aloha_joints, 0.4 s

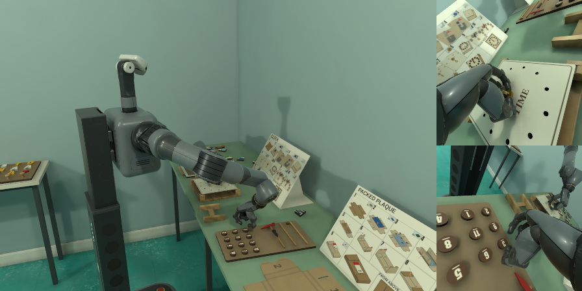R joints 33 83 -59 102 122 -61 -98, 416 -337 35, 2 0 -100, -27 96 -1, 14, tips 17 25 107, 26 67 109, 6 44 75, -13 41 66. L joints 46 63 -80 114 45 -31 29, 502 98 37, -4 -4 -100, -66 75 0, 6, tips 18 -31 106, 25 -61 107, 6 -45 64, -14 -42 56. Torso joints 707. Base. Camera -291 -1381 830, 46 83 -32, 87 -49 -2
[0.803, 1.098, -1.398, 1.982, 0.784, -0.534, 0.513, 0.06, 0.018, -0.031, 0.106, 0.025, -0.061, 0.107, 0.006, -0.045, 0.064, -0.014, -0.042, 0.056, 0.576, 1.454, -1.038, 1.775, 2.127, -1.067, -1.715, 0.14, 0.017, 0.025, 0.107, 0.026, 0.067, 0.109, 0.006, 0.044, 0.075, -0.013, 0.041, 0.066, 0.707, 0.000, 0.000, 0.000]

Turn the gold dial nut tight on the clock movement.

[0.871, 1.093, -1.451, 1.958, 0.906, -0.502, 0.378, 0.00, 0.020, -0.048, 0.099, 0.024, -0.046, 0.100, 0.006, -0.045, 0.064, -0.013, -0.042, 0.056, 0.578, 1.449, -1.038, 1.768, 2.127, -1.071, -1.715, 0.14, 0.017, 0.025, 0.108, 0.026, 0.067, 0.109, 0.006, 0.043, 0.075, -0.013, 0.041, 0.066, 0.707, 0.000, 0.000, 0.000]
